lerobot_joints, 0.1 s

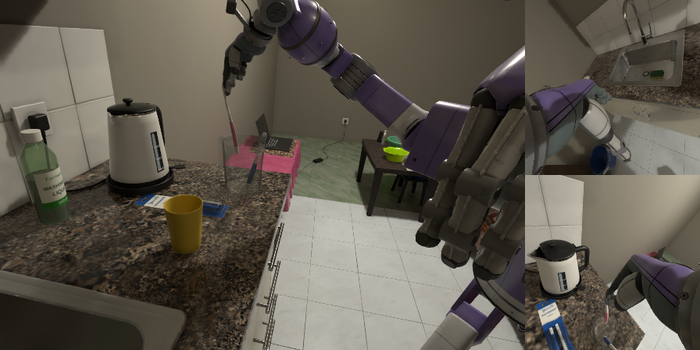R joints 53 111 8 88 69 -107 91, 360 -622 283, 27 -6 -96, -21 -98 1, 0, tips 15 36 124, 16 56 125, 7 44 63, -10 42 56. L joints 157 19 -76 96 -91 104 -103, 465 -12 293, 0 0 -100, -100 0 0, 96, tips 15 12 123, 21 -106 124, 4 -106 125, -13 -107 122. Torso joints 347. Camera 700 49 396, -51 -75 -42, -84 55 5
{"right_j1.pos": 52.8, "right_j2.pos": 110.7, "right_j3.pos": 7.9, "right_j4.pos": 88.2, "right_j5.pos": 68.9, "right_j6.pos": -107.4, "right_j7.pos": 91.3, "right_grip.pos": 0, "right_thumb_x.pos": 14.9, "right_thumb_y.pos": 35.9, "right_thumb_z.pos": 124.0, "right_index_x.pos": 16.1, "right_index_y.pos": 55.6, "right_index_z.pos": 125.1, "right_middle_x.pos": 6.6, "right_middle_y.pos": 44.3, "right_middle_z.pos": 62.8, "right_ring_x.pos": -10.0, "right_ring_y.pos": 42.4, "right_ring_z.pos": 55.7, "left_j1.pos": 156.6, "left_j2.pos": 19.2, "left_j3.pos": -75.9, "left_j4.pos": 96.4, "left_j5.pos": -90.8, "left_j6.pos": 103.5, "left_j7.pos": -103.2, "left_grip.pos": 100, "left_thumb_x.pos": 15.1, "left_thumb_y.pos": 12.0, "left_thumb_z.pos": 123.1, "left_index_x.pos": 21.1, "left_index_y.pos": -105.7, "left_index_z.pos": 124.2, "left_middle_x.pos": 4.0, "left_middle_y.pos": -106.2, "left_middle_z.pos": 125.3, "left_ring_x.pos": -12.5, "left_ring_y.pos": -106.9, "left_ring_z.pos": 121.5, "t1.pos": 347.2}

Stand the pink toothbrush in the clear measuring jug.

{"right_j1.pos": 64.2, "right_j2.pos": 110.5, "right_j3.pos": -10.0, "right_j4.pos": 96.1, "right_j5.pos": 69.4, "right_j6.pos": -101.8, "right_j7.pos": 97.0, "right_grip.pos": 0, "right_thumb_x.pos": 16.0, "right_thumb_y.pos": 49.0, "right_thumb_z.pos": 119.4, "right_index_x.pos": 18.1, "right_index_y.pos": 43.5, "right_index_z.pos": 120.4, "right_middle_x.pos": 6.5, "right_middle_y.pos": 44.2, "right_middle_z.pos": 62.6, "right_ring_x.pos": -10.0, "right_ring_y.pos": 42.4, "right_ring_z.pos": 55.6, "left_j1.pos": 156.5, "left_j2.pos": 19.3, "left_j3.pos": -75.9, "left_j4.pos": 96.5, "left_j5.pos": -90.9, "left_j6.pos": 103.5, "left_j7.pos": -103.1, "left_grip.pos": 100, "left_thumb_x.pos": 15.1, "left_thumb_y.pos": 12.0, "left_thumb_z.pos": 123.1, "left_index_x.pos": 21.1, "left_index_y.pos": -105.7, "left_index_z.pos": 124.2, "left_middle_x.pos": 4.0, "left_middle_y.pos": -106.2, "left_middle_z.pos": 125.3, "left_ring_x.pos": -12.5, "left_ring_y.pos": -106.9, "left_ring_z.pos": 121.5, "t1.pos": 347.4}
